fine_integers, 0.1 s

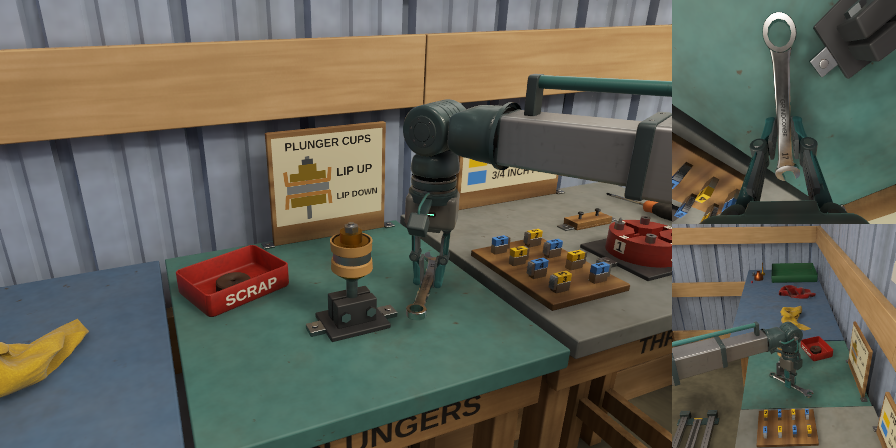R 367 -648 29, 0 0 -100, 76 -65 0, 17. Camera 743 -51 401, -33 -87 -38, -93 36 -2
36681,-64814,2856,28516,13134,-42,1703

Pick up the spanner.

38472,-63315,8875,28399,13381,-41,18
